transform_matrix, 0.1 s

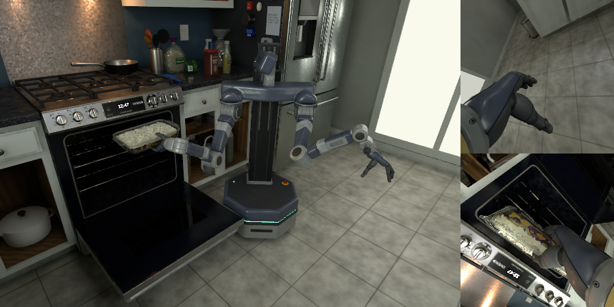R 302 -588 766, -63 -68 38, -33 -21 -92, 49, tips 16 47 121, 21 111 121, 3 111 124, -15 108 121, -28 104 102. L 470 493 647, 0 0 -100, -28 -96 0, 96, tips 15 12 123, 21 -106 124, 4 -106 125, -13 -107 122, -28 -104 102. Camera 1657 -189 1358, -89 -1 -45, -2 100 2
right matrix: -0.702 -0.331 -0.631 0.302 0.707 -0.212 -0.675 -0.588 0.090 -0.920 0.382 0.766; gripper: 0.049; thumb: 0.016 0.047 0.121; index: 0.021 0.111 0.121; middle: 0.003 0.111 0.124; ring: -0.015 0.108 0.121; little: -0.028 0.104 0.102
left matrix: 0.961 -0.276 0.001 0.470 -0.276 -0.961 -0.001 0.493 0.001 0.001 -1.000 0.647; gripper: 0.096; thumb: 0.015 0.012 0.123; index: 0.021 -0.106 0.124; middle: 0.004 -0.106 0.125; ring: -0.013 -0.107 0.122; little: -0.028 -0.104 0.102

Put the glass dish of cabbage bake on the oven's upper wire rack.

right matrix: -0.700 -0.360 -0.616 0.300 0.711 -0.270 -0.650 -0.587 0.067 -0.893 0.445 0.757; gripper: 0.034; thumb: 0.017 0.068 0.111; index: 0.023 0.090 0.127; middle: 0.004 0.090 0.127; ring: -0.015 0.088 0.125; little: -0.027 0.100 0.105
left matrix: 0.961 -0.276 0.002 0.469 -0.276 -0.961 -0.003 0.494 0.003 0.003 -1.000 0.627
